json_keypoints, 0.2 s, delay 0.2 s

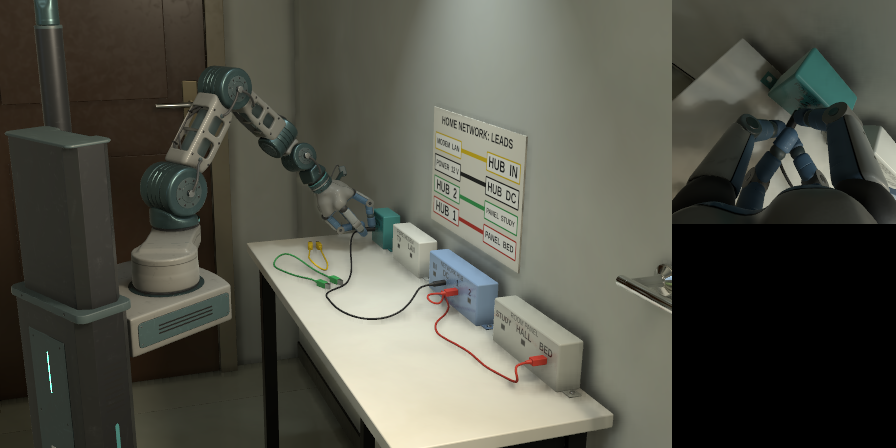R 683 -16 47, 51 -36 -78, -57 -82 0, 0, tips 0 -9 156, 31 0 158, 0 10 157, 10 0 141. Base. Camera -942 -1349 666, 72 63 -28, 66 -75 0
{"arm": {"points": [620.9, 27.5, 139.9, 688.4, -7.6, 46.5, 676.9, -24.0, 46.6], "thumb": [0.0, -9.0, 156.2], "index": [30.9, 0.0, 157.6], "middle": [0.0, 9.7, 156.9], "ring": [9.7, 0.0, 141.0]}, "base": [0.0, 0.0, 0.000]}

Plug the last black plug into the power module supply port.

{"arm": {"points": [621.6, 27.0, 139.5, 689.2, -8.1, 46.2, 677.7, -24.5, 46.2], "thumb": [0.0, 3.9, 151.2], "index": [28.8, 0.0, 156.6], "middle": [0.0, -12.5, 142.9], "ring": [-5.3, 0.0, 152.4]}, "base": [-0.1, 0.0, 0.001]}
